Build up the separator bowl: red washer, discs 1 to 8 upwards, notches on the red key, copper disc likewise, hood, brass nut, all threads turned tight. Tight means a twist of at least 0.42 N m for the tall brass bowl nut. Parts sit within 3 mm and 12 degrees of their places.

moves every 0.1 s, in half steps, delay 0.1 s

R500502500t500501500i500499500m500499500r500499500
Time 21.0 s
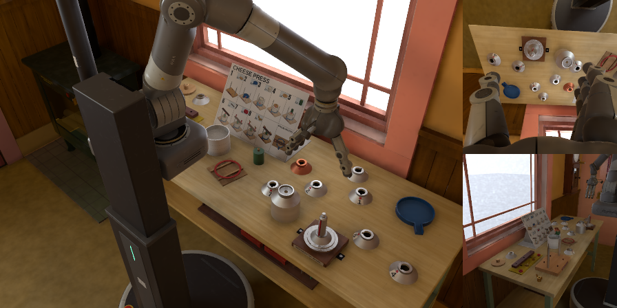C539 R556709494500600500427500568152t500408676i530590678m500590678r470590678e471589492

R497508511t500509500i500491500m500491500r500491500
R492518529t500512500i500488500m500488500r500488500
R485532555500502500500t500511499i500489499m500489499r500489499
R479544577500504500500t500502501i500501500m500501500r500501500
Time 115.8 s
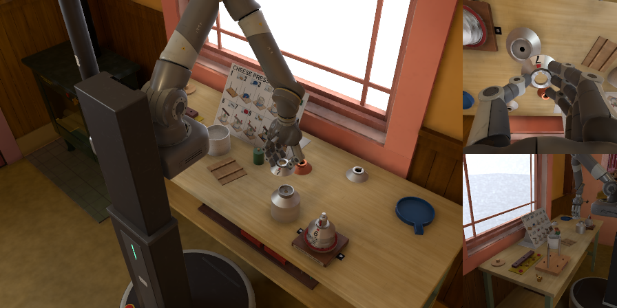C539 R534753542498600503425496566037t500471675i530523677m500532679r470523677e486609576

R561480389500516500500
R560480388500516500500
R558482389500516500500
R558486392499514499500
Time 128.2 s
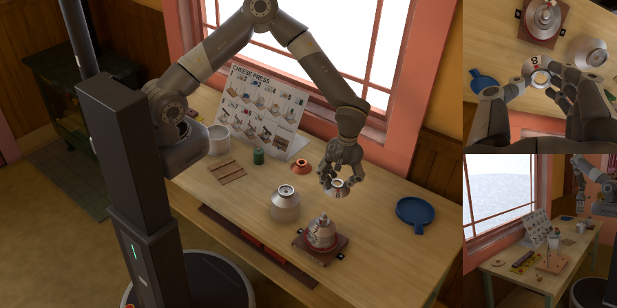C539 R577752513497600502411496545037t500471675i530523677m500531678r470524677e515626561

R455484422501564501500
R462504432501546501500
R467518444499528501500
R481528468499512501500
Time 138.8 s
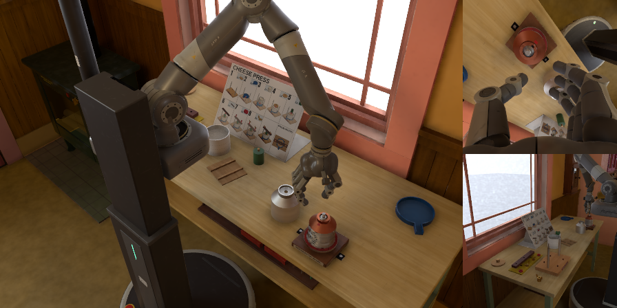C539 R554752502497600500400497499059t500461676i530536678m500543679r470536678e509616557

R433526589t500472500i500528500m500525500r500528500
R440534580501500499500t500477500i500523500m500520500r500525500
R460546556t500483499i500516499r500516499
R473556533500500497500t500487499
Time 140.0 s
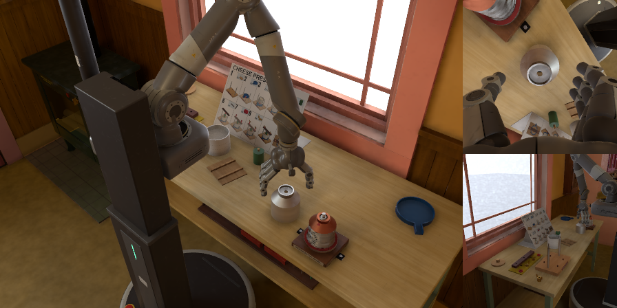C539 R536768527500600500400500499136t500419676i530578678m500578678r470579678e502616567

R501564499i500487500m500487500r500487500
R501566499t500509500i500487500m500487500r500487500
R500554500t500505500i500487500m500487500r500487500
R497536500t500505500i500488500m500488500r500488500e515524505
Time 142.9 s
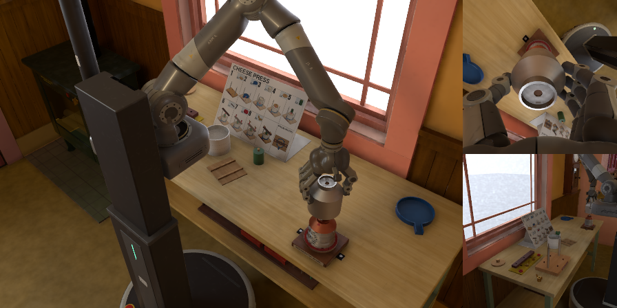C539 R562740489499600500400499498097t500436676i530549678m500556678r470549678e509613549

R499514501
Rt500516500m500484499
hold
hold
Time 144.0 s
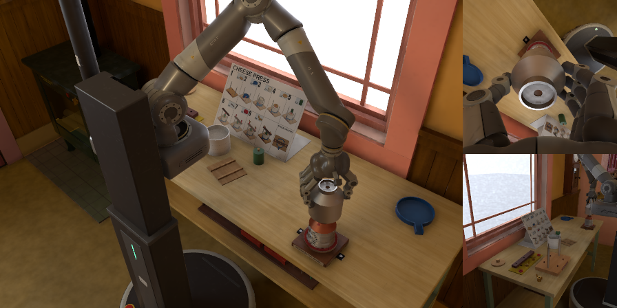C539 R562743489500600500400500498097t500436676i530549678m500556678r470549678e511615549

R500502500
R499522501
R497546500
R497568500
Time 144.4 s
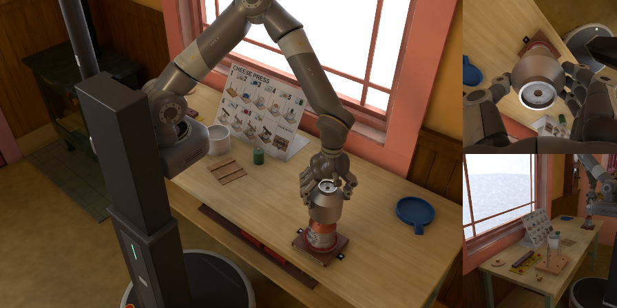C539 R562745489500600500400500498097t500436676i530549678m500556678r470549678e513616549

R499580501
R499580501
R497570500
R499552499
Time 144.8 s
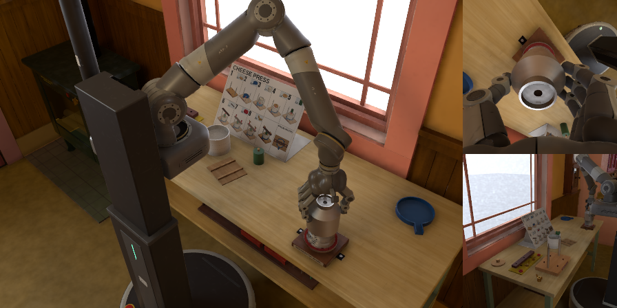C539 R562762489500600500400500498097t500436676i530549678m500556678r470549678e520625547

R499534499
R499516501
hold
hold
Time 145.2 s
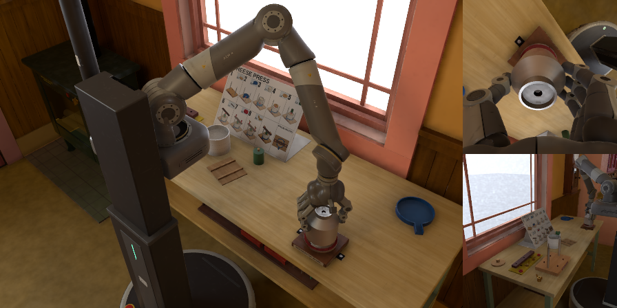C539 R562771489500600500400500498097t500436676i530549678m500556678r470549678e524631545

hold
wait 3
R500498497
R503500497
R501504499
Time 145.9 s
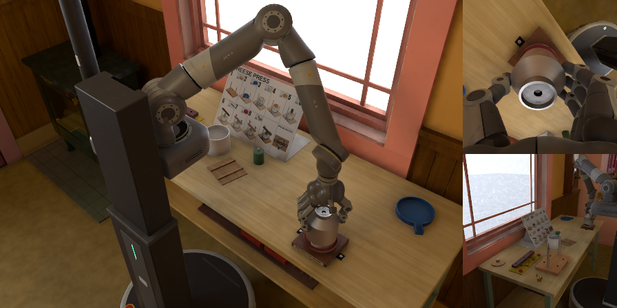C539 R562771489500600500400500498097t500436676i530549678m500556678r470549678e524631545

R500508500
R499510501
R499510501
R499510501
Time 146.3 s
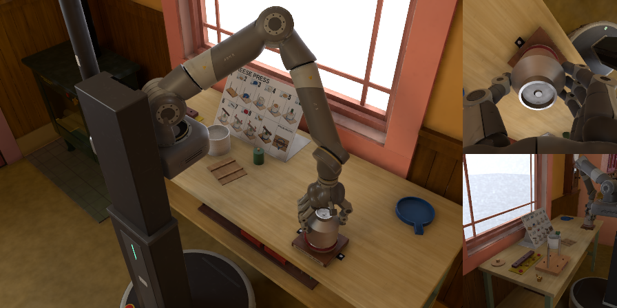C539 R562773489500600500400500498097t500436676i530549678m500556678r470549678e525632545

R499510501
R500498500
hold
R500498500
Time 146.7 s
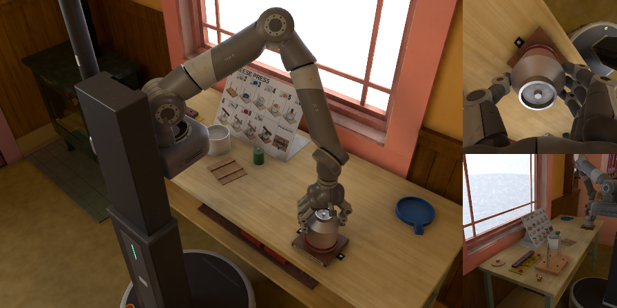C539 R562774489500600500400500498097t500436676i530549678m500556678r470549678e526633545

hold
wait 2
R497498500
R496498501
R497500500
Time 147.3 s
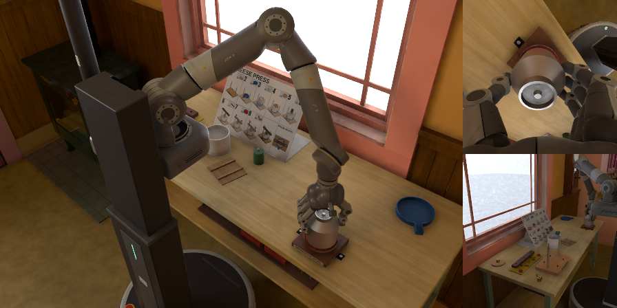C539 R562774489500600500400500498097t500436676i530549678m500556678r470549678e525633544

R500500497
hold
R504500499
R504498502
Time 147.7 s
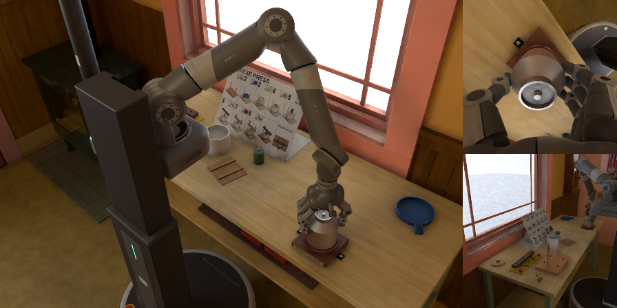C539 R562775489500600500400500498097t500436676i530549678m500556678r470549678e526633544

R501496504
R500496506
R498498504
R499502501
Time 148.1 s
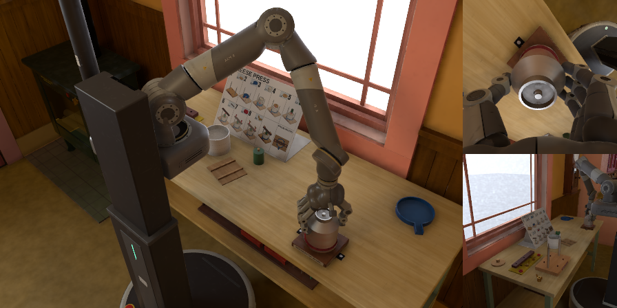C539 R562774489500600500400500498097t500436676i530549678m500556678r470549678e526633545

R500504500
R500504500
hold
hold
hold
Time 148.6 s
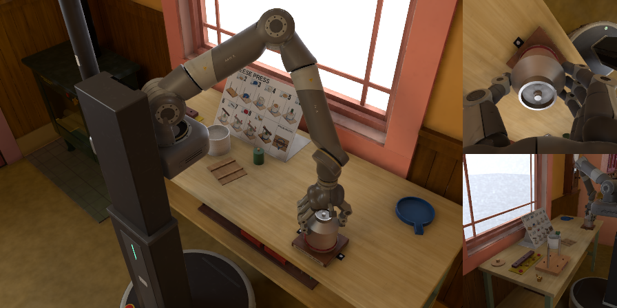C539 R562775489500600500400500498097t500436676i530549678m500556678r470549678e526634544

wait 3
R500500500t500514501i500494500m500486500r500495500
R500502500t500506501i500497500m500494500r500498500
Rt500499500i500501500m500501500r500501500
R500500500t500498500i500502500m500502500r500502500
Rt500497500i500503500m500503500r500503500
R500496500t500497500i500504500m500503500r500504500
R499486501t500492500i500516500m500509500r500515500
R499474501t500495500i500516500m500508500r500515500
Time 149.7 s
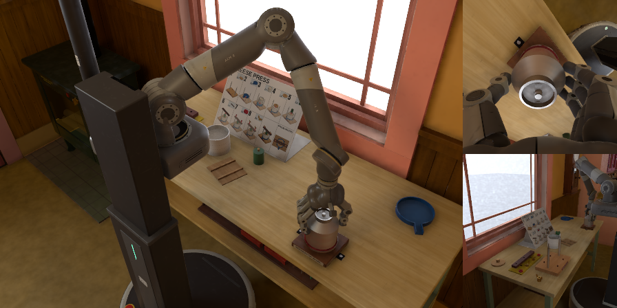C539 R562774489500600500400500498105t500432676i530553678m500560678r470553678e526633544

R500454500t500499500i500512500
R500438500t500502500
R499438499
R499448499
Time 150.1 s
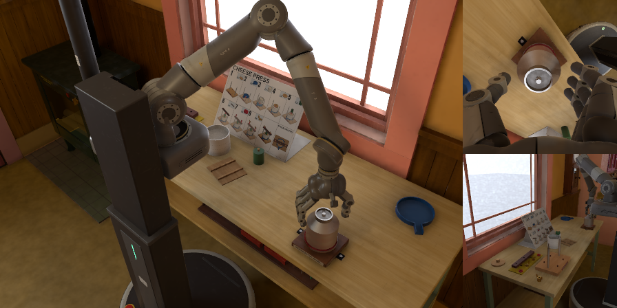C539 R562763489500600500400500498114t500430676i530567678m500567678r470566678e521627546

R500462500
R501476501
R500490500
hold
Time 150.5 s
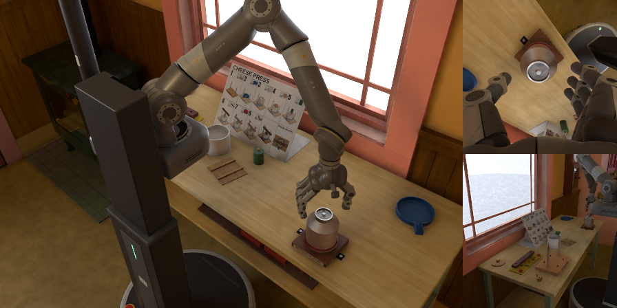C539 R562755489500600500400500498113t500430676i530567678m500567678r470566678e517621548

hold
hold
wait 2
R501502499
hold
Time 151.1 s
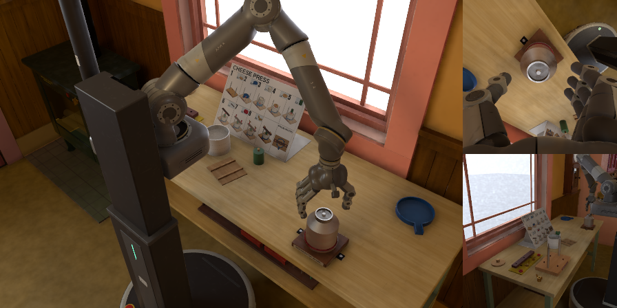C539 R562755489500600500400500498113t500430676i530567678m500567678r470566678e517621548

hold
hold
R488500519t500511500i500491500m500492500r500491500
R476498544t500514500i500488500m500488500r500488500
R459492573500496500500i500488500m500488500r500488500
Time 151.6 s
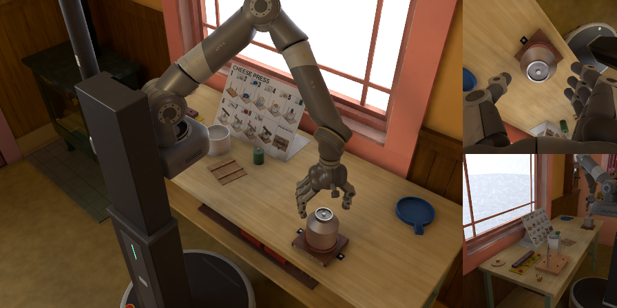C539 R561755490500600500400500498111t500432676i530566678m500566678r470565678e516620548

R448490594500494500500i500488500m500488500r500488500
R441488607500490500500i500488500m500488500r500488500
R436488611501486501500t500504500i500488500m500488500r500488500
R435488612500482503500t500507500i500488500m500488500r500488500
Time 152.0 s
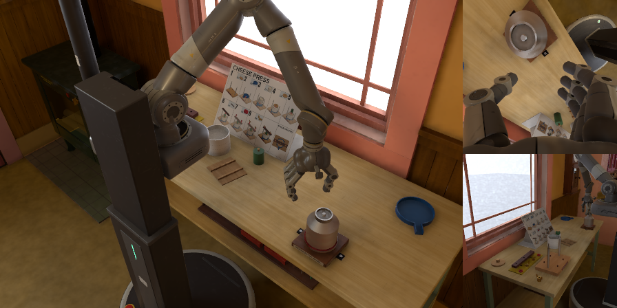C539 R551752509501600500400501494084t500443676i530550678m500550678r470550678e504612559

R438488612500478503500t500509500i500488500m500488500r500488500
R438488612500476500500t500511500i500490500m500489500r500490500
R436490611500474500500t500512500i500495500m500495500r500495500
R438490612501472501500t500512500i500496500m500496500r500497500
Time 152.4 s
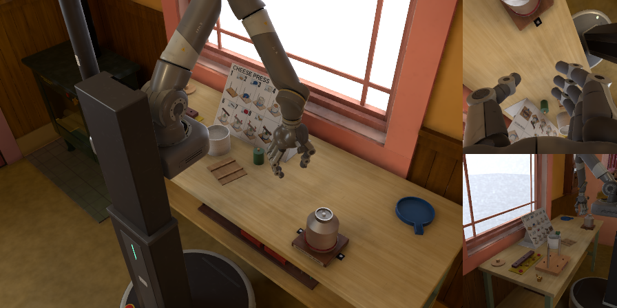C539 R537749534501600499402500478062t500451676i530536678m500536678r470536678e485603569

R438488612501472501500t500501500i500499500m500499500r500499500
R436488611501472501500t500504499i500495499m500495499r500496499
R432488609501472501500t500504500i500499500m500499500r500499500
R431488608501472501500
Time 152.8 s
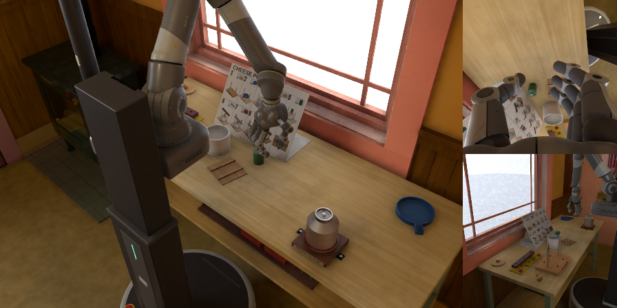C539 R523746559500600500409500458051t500459676i530533678m500533678r470533678e466598573

R429490606501472501500t500505500
R428490605501472501500t500505499i500498500m500498500r500498500
R424488603501472501500t500511497i500494499m500495499r500494499
R418488600501472501500t500501500i500501500m500501500r500501500
